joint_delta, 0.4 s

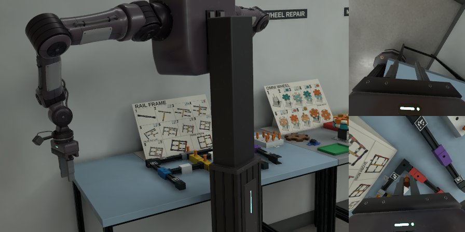R joints 18 93 -73 105 -35 -10 -12, 238 -471 122, 0 0 -100, -94 -35 0, 15. L joints 57 84 -99 111 -50 -17 10, 300 394 152, 0 0 -100, 98 -17 0, 44. Torso joints 901. Base. Camera -786 1098 602, 63 -74 -21, -77 -64 -6

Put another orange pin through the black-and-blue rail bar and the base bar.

R548397557548362394601485 B500500500
